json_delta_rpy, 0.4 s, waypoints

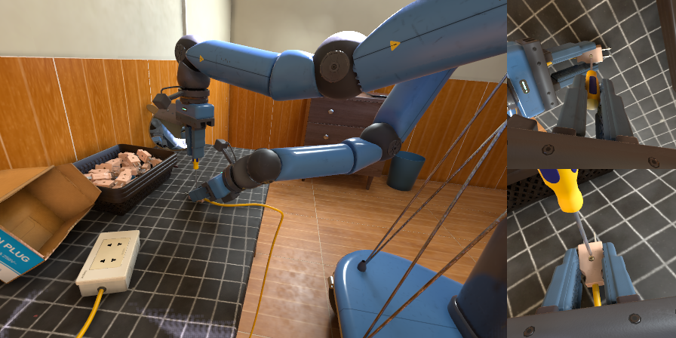R 664 -45 540, 78 -27 -57, -32 -95 1, 25. L 671 -47 657, 0 0 -100, 80 -60 0, 15. Camera 450 513 879, 12 -91 -40, -99 -16 7

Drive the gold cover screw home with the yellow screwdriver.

{"right": {"position": {"x": 0.4, "y": 0.0, "z": -0.9}, "rotation": {"roll": 0.0, "pitch": 0.1, "yaw": 0.0}, "grip": 0.00}, "left": {"position": {"x": -0.6, "y": 0.1, "z": -0.7}, "rotation": {"roll": 0.0, "pitch": 0.0, "yaw": 55.2}, "grip": 0.00}}
